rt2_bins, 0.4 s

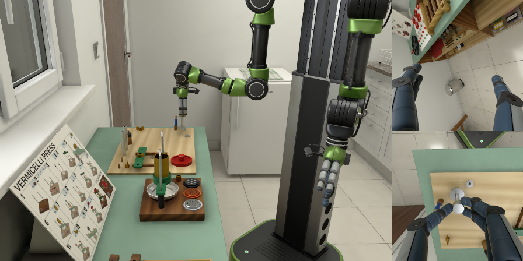R 241 -535 122, 1 2 -100, 58 81 2, 13, tips 0 -16 145, 12 14 146, -12 14 146. L 473 364 168, 67 24 -70, -66 -24 -71, 126, tips 0 75 145, 12 -74 147, -12 -74 147. Base. Camera 1292 731 683, -62 -69 -37, -74 67 1

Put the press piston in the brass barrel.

0 167 186 152 129 128 174 255 128 128 128 128 128 128 128 128 128 128 128 128 128 128 128 0 128 128 128 128 128 128 128 128 128 128 128 128
